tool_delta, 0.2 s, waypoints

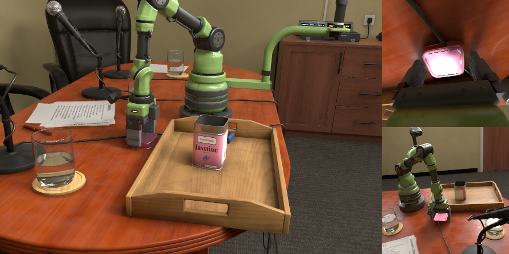R -129 403 1031, -1 100 1, 28 0 96, 94. Camera 1171, 1 34 94, 100 -3 0

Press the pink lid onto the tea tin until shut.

R500500508500500500500
